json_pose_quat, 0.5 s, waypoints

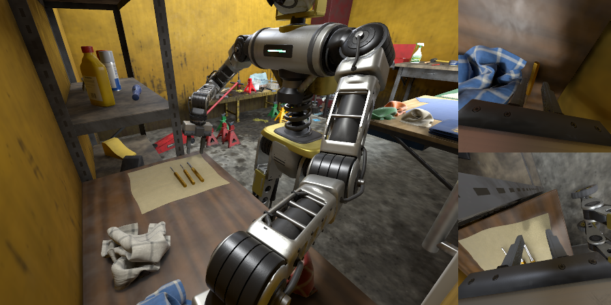R 294 -254 859, 20 0 -98, -97 16 -20, 45. L 554 411 867, 21 0 -98, -1 100 0, 29. Base. Camera 590 516 1269, -46 -76 -46, -85 52 -2
{"right": {"position": [0.294, -0.254, 0.859], "rotation": [0.078, -0.647, 0.756, -0.065], "gripper": 0.045}, "left": {"position": [0.554, 0.411, 0.867], "rotation": [0.105, -0.005, 0.995, 0.000], "gripper": 0.029}, "base": [0.000, 0.000, 0.000]}

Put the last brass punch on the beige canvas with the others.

{"left": {"position": [0.555, 0.410, 0.853], "rotation": [0.100, -0.005, 0.995, 0.004], "gripper": 0.026}}
